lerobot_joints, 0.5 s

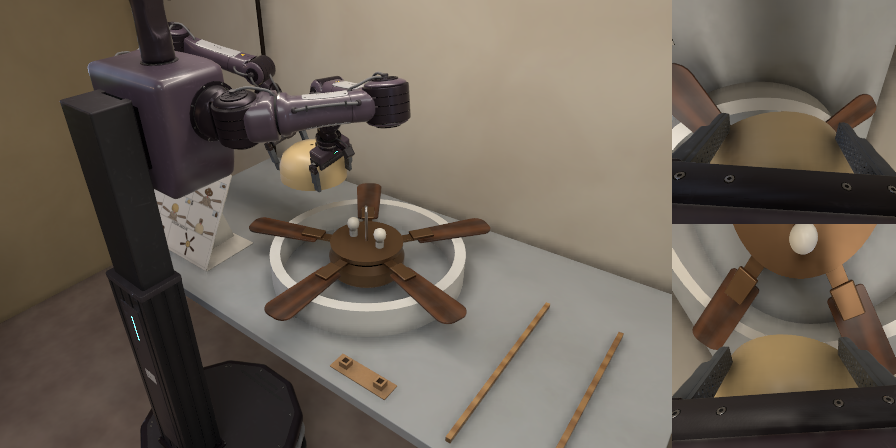R joints 97 50 -105 121 -66 -12 76, 449 -135 259, 24 15 -96, -96 14 -22, 110. L joints 99 34 -107 109 -62 -5 65, 478 57 259, 18 -20 -96, 97 -14 21, 110. Torso joints 805. Base. Camera -551 -1049 944, 63 57 -53, 65 -76 -4
{"right_j1.pos": 96.7, "right_j2.pos": 49.5, "right_j3.pos": -105.2, "right_j4.pos": 121.0, "right_j5.pos": -66.0, "right_j6.pos": -12.0, "right_j7.pos": 76.3, "right_grip.pos": 100, "left_j1.pos": 98.7, "left_j2.pos": 33.6, "left_j3.pos": -107.4, "left_j4.pos": 108.6, "left_j5.pos": -61.6, "left_j6.pos": -4.6, "left_j7.pos": 64.6, "left_grip.pos": 100, "t1.pos": 805.4, "forward.pos": 0.0, "left.pos": 0.0, "turn_left.pos": 0.0}

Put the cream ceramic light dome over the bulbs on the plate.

{"right_j1.pos": 100.5, "right_j2.pos": 73.3, "right_j3.pos": -104.7, "right_j4.pos": 128.7, "right_j5.pos": -67.3, "right_j6.pos": -7.1, "right_j7.pos": 64.6, "right_grip.pos": 100, "left_j1.pos": 98.9, "left_j2.pos": 14.8, "left_j3.pos": -102.7, "left_j4.pos": 100.2, "left_j5.pos": -62.2, "left_j6.pos": -1.9, "left_j7.pos": 71.9, "left_grip.pos": 100, "t1.pos": 806.5, "forward.pos": 0.0, "left.pos": -0.1, "turn_left.pos": 0.0}
